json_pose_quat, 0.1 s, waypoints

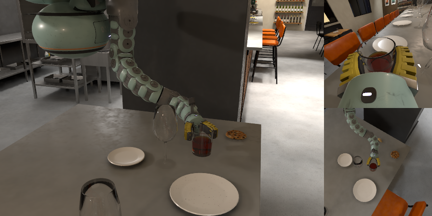R 643 -265 100, 46 -88 -8, -88 -47 1, 64. Camera 796 -1223 565, -28 89 -35, 96 30 0
{"arm": {"position": [0.643, -0.265, 0.100], "rotation": [0.353, 0.629, -0.377, 0.580], "gripper": 0.064}}

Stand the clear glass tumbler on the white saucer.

{"arm": {"position": [0.644, -0.265, 0.124], "rotation": [0.354, 0.626, -0.377, 0.584], "gripper": 0.055}}
